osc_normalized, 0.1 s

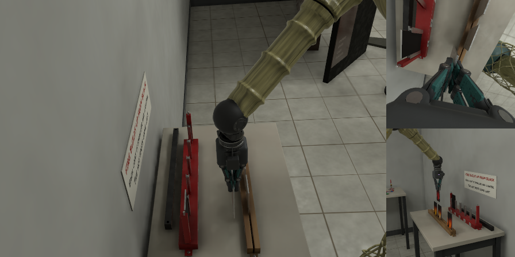R 701 130 234, -2 1 -100, -97 -24 2, 3. Base. Camera 578 829 1009, 24 -74 -63, -96 -25 -7

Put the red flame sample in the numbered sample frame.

[0.112, -0.079, 0.037, 0.000, 0.000, 0.000, 1.00, 0.000, 0.000, 0.000]
